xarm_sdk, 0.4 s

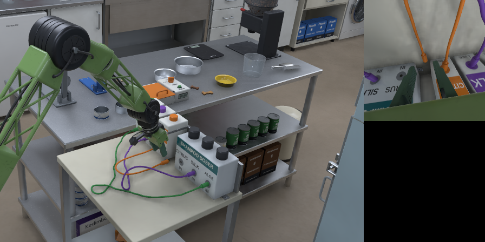R 926 13 68, 40 -3 -92, 7 100 0, 40. Base. Camera -179 -986 1053, 67 55 -49, 67 -74 9
arm.set_servo_cartesian([926.1, 12.8, 67.7, -179.9, 23.7, 176.2])
arm.set_gripper_position(326)
base.move(0.0, 0.0, 0.0)

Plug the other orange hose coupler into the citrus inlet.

arm.set_servo_cartesian([933.6, 12.7, 49.8, -179.9, 23.7, 175.7])
arm.set_gripper_position(269)
base.move(0.1, 0.0, 0.0)
